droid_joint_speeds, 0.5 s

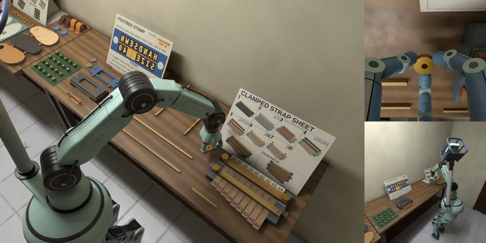R joints 27 41 86 5 46 90, 492 -260 870, 0 -1 -100, -50 -87 0, 24, tips 0 -21 146, 17 10 145, -17 10 145. Torso joints 268. Base. Camera -120 -605 1954, 47 39 -79, 64 -77 0

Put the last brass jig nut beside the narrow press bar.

[0.07, -0.34, 0.22, 0.00, 0.12, -0.07, 0.94, 0.000, 0.000, 0.000, 0.000, 0.000, 0.000, 0.000, 0.000, 0.000, 0.000, 0.000, 0.000, 0.000]
